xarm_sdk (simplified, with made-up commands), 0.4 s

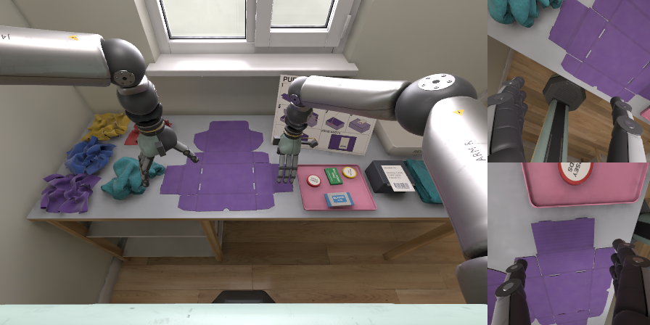R 611 -147 848, -11 9 -99, -99 -4 11, 126, tips 0 -75 145, 23 74 147, 0 74 147, -23 74 147. L 491 216 992, -5 -1 -100, 45 -89 -1, 126, tips 0 76 145, 23 -74 147, 0 -74 147, -23 -74 147. Base. Head 0 52. Camera 133 1 1479, 61 0 -79, 0 -100 0
right.set_servo_cartesian([611.4, -147.5, 848.0, 173.8, 5.3, -88.5])
right.set_gripper_position(850)
right.move_thumb(0.0, -75.3, 145.1)
right.move_index(23.0, 73.7, 146.7)
right.move_middle(0.0, 73.7, 146.7)
right.move_ring(-23.0, 73.7, 146.7)
left.set_servo_cartesian([491.0, 215.7, 992.5, -179.3, 3.0, 26.7])
left.set_gripper_position(850)
left.move_thumb(0.0, 75.7, 144.9)
left.move_index(23.0, -74.0, 146.6)
left.move_middle(0.0, -74.0, 146.6)
left.move_ring(-23.0, -74.0, 146.6)
base.move(0.0, 0.0, 0.0)
head.move(-0.1, 52.0)

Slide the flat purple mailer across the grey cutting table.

right.set_servo_cartesian([626.1, -140.7, 830.0, 174.3, 5.2, -88.5])
right.move_index(23.0, 73.6, 146.8)
right.move_middle(0.0, 73.6, 146.8)
right.move_ring(-23.0, 73.6, 146.8)
left.set_servo_cartesian([528.1, 247.8, 930.6, -177.7, 4.5, 51.2])
base.move(-0.1, -0.1, 0.0)
head.move(-0.2, 51.9)
